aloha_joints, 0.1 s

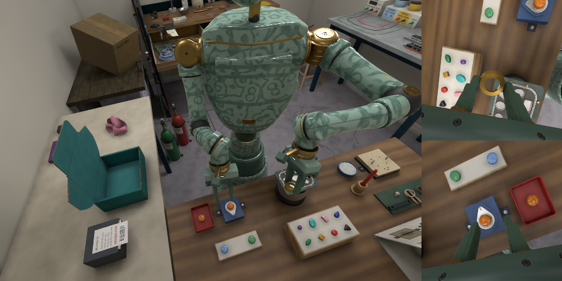R joints 26 -3 -21 106 133 133 -37, 489 -96 102, 36 9 -93, 19 -98 -2, 40. L joints 81 38 -85 113 -146 99 153, 473 126 175, 30 -8 -95, -91 -32 -26, 40. Torso joints 406. Base. Camera 815 -60 769, -66 -12 -74, -9 99 -8
[1.421, 0.667, -1.477, 1.969, -2.545, 1.721, 2.667, 0.36, 0.453, -0.048, -0.369, 1.842, 2.330, 2.327, -0.645, 0.36, 0.406, 0.000, 0.000, 0.000]

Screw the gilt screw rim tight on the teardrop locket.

[1.417, 0.639, -1.476, 1.945, -2.544, 1.728, 2.680, 0.25, 0.481, 0.077, -0.337, 1.926, 2.280, 2.521, -0.673, 0.39, 0.406, 0.000, 0.000, 0.000]
